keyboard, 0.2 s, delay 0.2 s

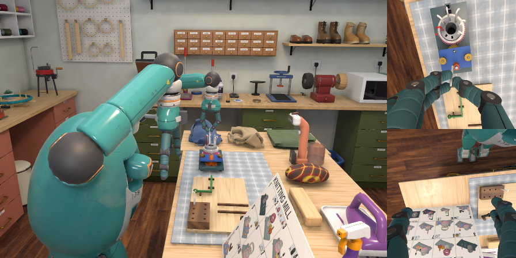R -59 322 741, 0 100 0, 9 0 100, 126, tips 0 -75 146, 12 74 147, -12 74 147. L 82 450 1420, -2 100 1, 97 3 -23, 0, tips 0 9 146, 12 -7 147, -12 -8 147. Base. Camera 1540, 0 30 95, 100 -1 0

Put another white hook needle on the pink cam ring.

L> d4 f17 w23 q4
